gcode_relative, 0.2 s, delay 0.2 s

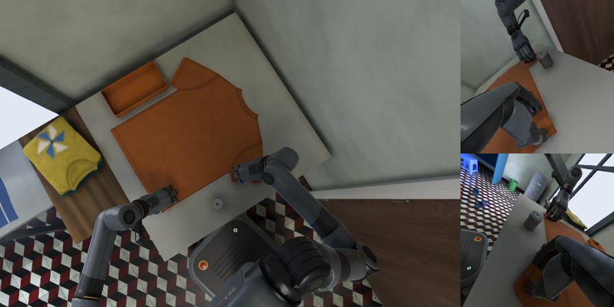R 277 -319 798, -1 1 -100, 60 80 1, 35, tips 16 20 124, 26 71 125, 6 71 125, -15 71 121. L 429 -49 798, 0 0 -100, 24 97 0, 34, tips 16 -20 124, 26 -71 125, 6 -71 125, -15 -71 121. Base. Camera 269 -220 2049, 9 -9 -99, -73 -69 0

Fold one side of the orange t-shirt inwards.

T1 G91 G1 X0.7 Y0.8 Z0.0 A0.0 B0.0 C0.0 S20.7
T1 M100 (thumb) -0.4 2.4 0.1
T1 M100 (index) -0.3 -2.9 0.0
T1 M100 (middle) 0.0 -2.8 0.1
T1 M100 (ring) 0.3 -4.1 0.0
T2 G91 G1 X-0.2 Y-1.6 Z0.1 A0.0 B0.0 C0.0 S19.2
T2 M100 (thumb) 0.3 -2.7 0.1
T2 M100 (index) -0.3 3.6 0.1
T2 M100 (middle) 0.0 2.9 0.0
T2 M100 (ring) 0.3 3.1 0.0
